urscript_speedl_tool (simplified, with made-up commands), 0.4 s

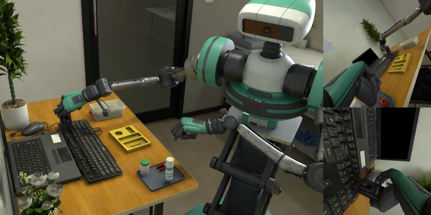R -387 667 1222, -55 66 51, -71 -4 -71, 40, tips 15 19 124, 23 74 125, 6 74 126, -10 43 55, -22 42 51. L 91 648 1020, -52 85 10, 83 53 -16, 0, tips 21 -44 80, 17 -47 124, 6 -44 74, -10 -41 66, -22 -38 60. Base. Camera 760, 2 45 89, 100 -5 0

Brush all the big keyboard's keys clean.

right: speedl(in_tool([-0.065, -0.027, 0.074, -0.01, 0.01, 0.01]), a=5)
right: rq_move(187)
right: set_thumb([0.000, 0.000, 0.000])
right: set_index([0.000, 0.000, 0.000])
right: set_middle([0.000, 0.000, 0.000])
right: set_ring([0.000, 0.000, 0.000])
right: set_little([0.000, 0.000, 0.000])
left: speedl(in_tool([0.000, 0.000, 0.000, 0.00, 0.00, 0.00]), a=5)
left: rq_move(255)
left: set_thumb([0.000, 0.000, 0.000])
left: set_index([0.000, 0.000, 0.000])
left: set_middle([0.000, 0.000, 0.000])
left: set_ring([0.000, 0.000, 0.000])
left: set_little([0.000, 0.000, 0.000])
set_base([0.000, 0.000, 0.000])
